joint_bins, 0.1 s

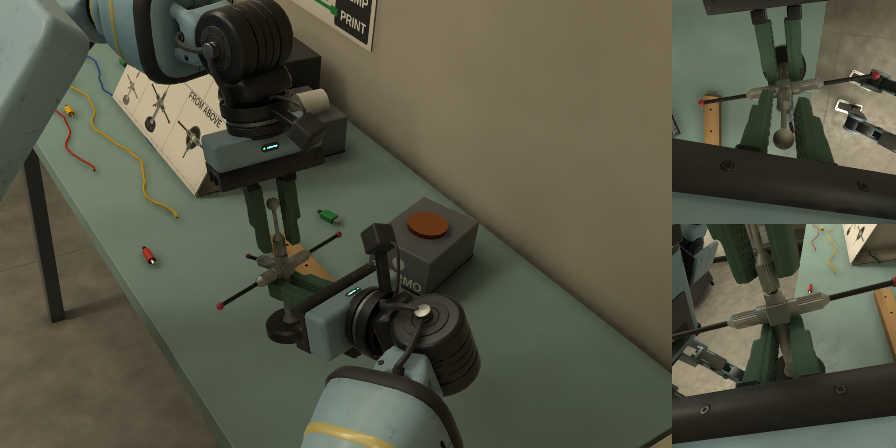R joints 122 32 -76 74 -24 78 -73, 533 -43 228, -41 87 -28, 90 43 1, 12. L joints 164 8 -104 72 -49 82 157, 525 -28 286, 13 -23 -96, -99 -12 -10, 21. Torso joints 331. Base. Camera 325 -667 779, 31 75 -58, 94 -33 8

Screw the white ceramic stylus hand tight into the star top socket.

128 129 128 129 128 128 128 0 120 129 142 129 116 135 89 23 128 128 128 128
